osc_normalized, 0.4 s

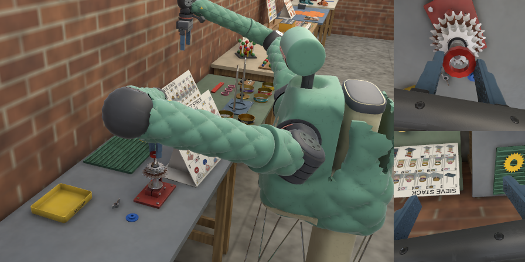R 609 -591 1261, 0 0 -100, 0 100 0, 110. L 567 60 1014, 0 0 -100, -70 71 0, 41. Base. Camera 188 1299 1738, 16 -88 -44, -98 -20 4

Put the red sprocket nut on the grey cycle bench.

[-0.001, 0.002, 0.002, 0.000, 0.000, 0.000, -1.00, -0.174, 0.306, -0.047, 0.001, -0.010, -0.363, 0.42, 0.000, 0.000, 0.000]
